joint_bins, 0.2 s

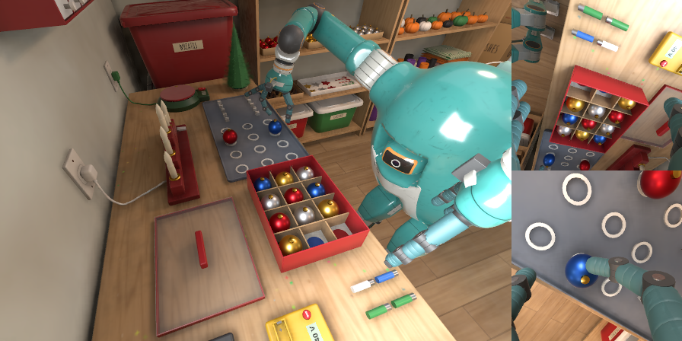R joints 148 106 -105 135 98 -89 101, 394 -332 112, 20 -13 -97, 68 -69 23, 104, tips 0 -69 146, 12 -1 140, -12 105 126. L joints 39 132 12 118 -36 77 57, 370 251 221, 9 -25 -96, 95 33 1, 126, tips 0 75 145, 12 -74 147, -12 -74 147. Torso joints 384. Base. Camera 654 364 534, -20 -70 -69, -95 30 -4

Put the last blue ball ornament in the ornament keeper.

121 149 128 130 118 127 106 210 128 128 128 128 128 128 128 128 128 128 128 128 128 128 128 128 255 128 128 128 128 128 128 128 128 128 128 128 128 128
